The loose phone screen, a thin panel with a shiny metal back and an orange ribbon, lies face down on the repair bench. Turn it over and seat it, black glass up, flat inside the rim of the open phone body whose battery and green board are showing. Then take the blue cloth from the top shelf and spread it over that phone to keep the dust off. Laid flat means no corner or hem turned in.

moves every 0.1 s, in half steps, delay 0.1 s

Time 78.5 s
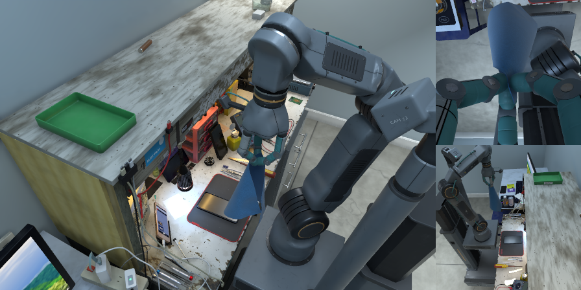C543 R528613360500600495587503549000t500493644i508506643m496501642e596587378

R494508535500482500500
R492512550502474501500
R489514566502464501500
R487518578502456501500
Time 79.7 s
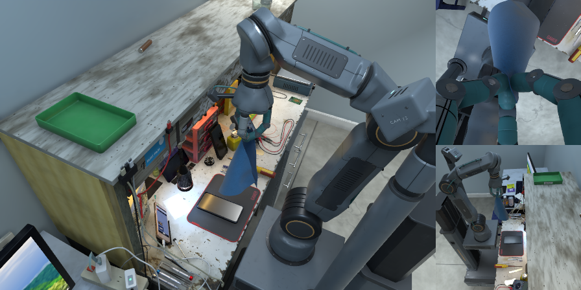C543 R526620388502600495546503589000t500493644i508506642m496501642e593586365

R537520583500450500500
R540520583500450500500
R544520579500450500500
R549522573500448500500
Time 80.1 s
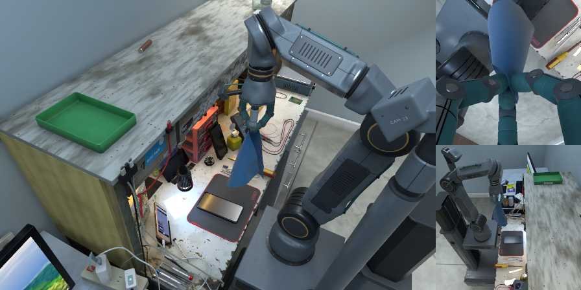C543 R532624401503600495521504598000t500493644i508506642m496501642e590586360

R555522565500448500500
R562522560498448499500
R566520555498448499500
R568522552497448497500
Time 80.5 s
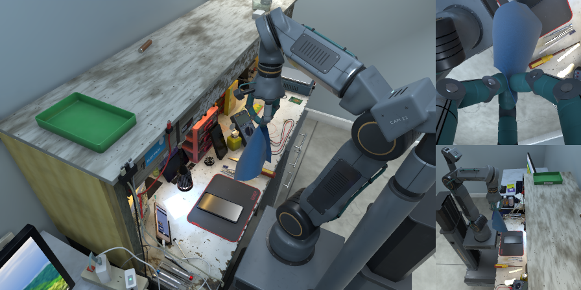C543 R540627411504600495494505600000t500493644i508505642m496501642e586586357

R570522551497450497500
R571522549497450497500t500526481
R573522543497450497500
R577522536497448497500
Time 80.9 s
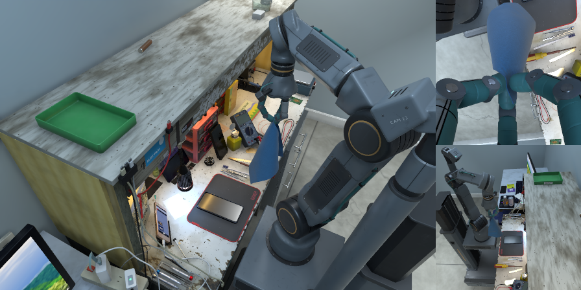C543 R550631419506600495468507594000t500493644i508505642m496501642e582586355

R580522529496448499500
R586522523496448499500
R587522518494450498500
R588522517494450498500
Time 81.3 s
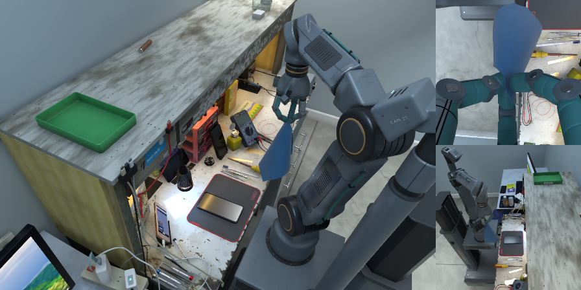C543 R561634424507600494446509584000t500493644i508505642m496501642e577586353

R581520516494454498500
R572518514496458499500
R556514511497466497500
R539510507498476499500
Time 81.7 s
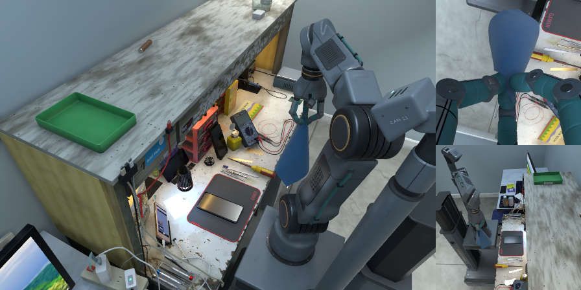C543 R575637427509599493425511565000t500493644i508505642m496501642e573585353

R523506504
hold
hold
hold
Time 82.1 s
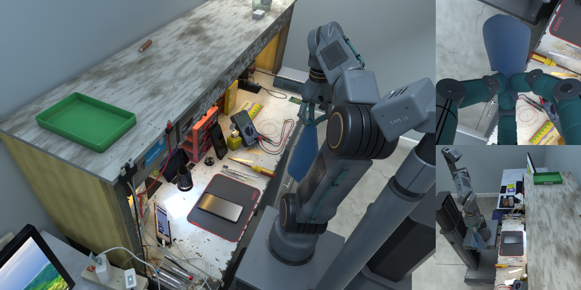C543 R581639427510599493419512557000t500492644i508505642m496501642e571585354

hold
hold
hold
hold
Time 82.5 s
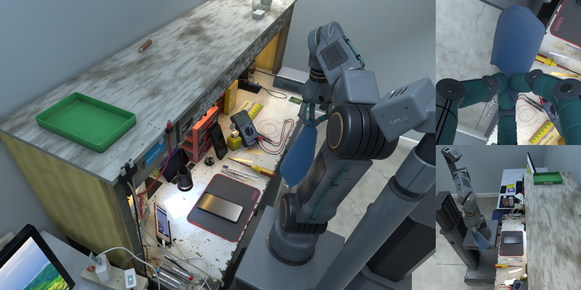C543 R581639427510599493419512557000t500492644i507505642m496500642e571585353

hold
hold
hold
hold
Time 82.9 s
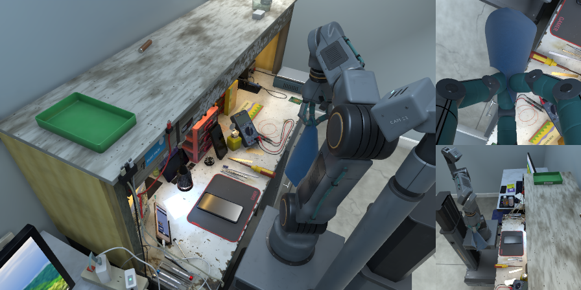C543 R581639427510599494419512557000t500492644i507505642m496500642e571585353

hold
hold
hold
Ri473484475
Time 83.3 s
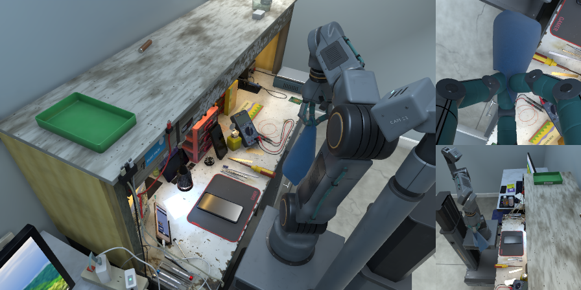C543 R581639427510599494419512557000t500492644i507505642m496500642e571585353

hold
hold
hold
Rm530485471
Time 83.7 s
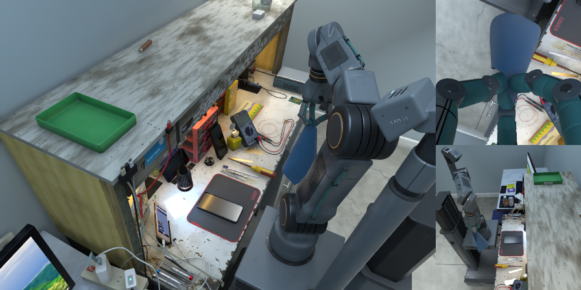C543 R581639427510599494419512557000t500492644i507505642m496500642e571585353

hold
hold
hold
hold
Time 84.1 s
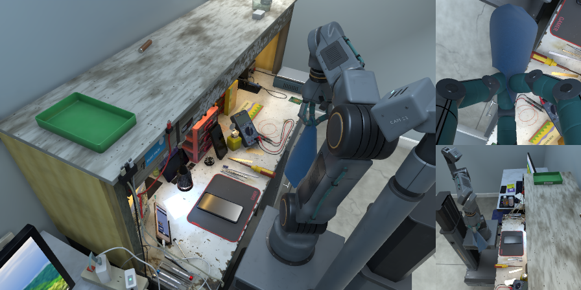C543 R581639427510599494419512557000t500492644i507505642m496500642e571585353

hold
hold
hold
hold
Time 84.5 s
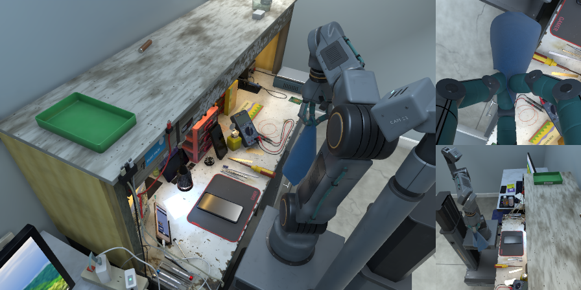C543 R581639427510599493419512557000t500492644i507505642m496500642e571585353

hold
hold
Ri473484475
hold
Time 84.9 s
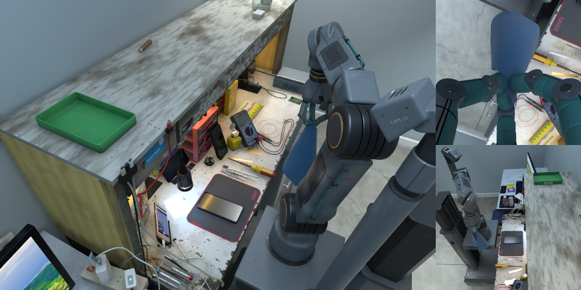C543 R581639427510599493419512557000t500492644i507505642m495500642e571585353

hold
hold
hold
hold
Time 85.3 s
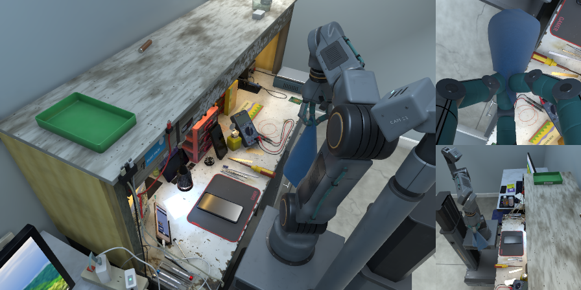C543 R581639427510599494419512557000t500492644i507505642m495500642e571585353

hold
hold
hold
hold
